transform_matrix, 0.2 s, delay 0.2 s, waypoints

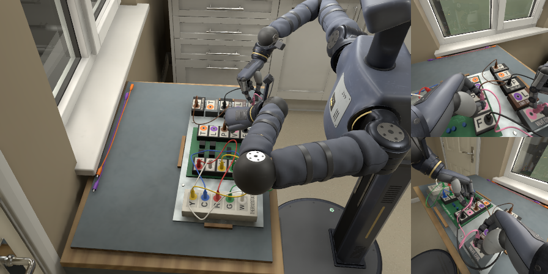R 351 -182 95, -24 44 -86, 87 49 1, 0, tips 15 37 124, 16 59 125, 6 45 63, -11 43 56, -22 42 51. L 412 -59 94, 0 -51 -86, -100 0 0, 0, tips 15 -37 124, 16 -59 126, 7 -45 63, -10 -43 56, -22 -42 51. Base. Camera 445 889 977, 5 -70 -71, -100 -8 1
right matrix: -0.429 0.871 -0.242 0.351 0.749 0.492 0.444 -0.182 0.505 0.009 -0.863 0.095; gripper: 0.000; thumb: 0.015 0.037 0.124; index: 0.016 0.059 0.125; middle: 0.006 0.045 0.063; ring: -0.011 0.043 0.056; little: -0.022 0.042 0.051
left matrix: -0.001 -1.000 -0.002 0.412 -0.859 0.002 -0.511 -0.059 0.511 0.001 -0.859 0.094; gripper: 0.000; thumb: 0.015 -0.037 0.124; index: 0.016 -0.059 0.126; middle: 0.007 -0.045 0.063; ring: -0.010 -0.043 0.056; little: -0.022 -0.042 0.051
base: 0.000 0.000 0.000

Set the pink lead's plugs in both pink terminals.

right matrix: -0.429 0.871 -0.241 0.352 0.749 0.492 0.444 -0.181 0.505 0.009 -0.863 0.090; thumb: 0.016 0.046 0.121; index: 0.017 0.050 0.122
left matrix: -0.045 -0.996 0.071 0.410 -0.863 0.003 -0.506 -0.060 0.504 -0.084 -0.860 0.088; thumb: 0.016 -0.047 0.121; index: 0.018 -0.049 0.123; middle: 0.007 -0.045 0.064; ring: -0.010 -0.042 0.057; little: -0.021 -0.041 0.051
base: 0.000 0.000 -0.001
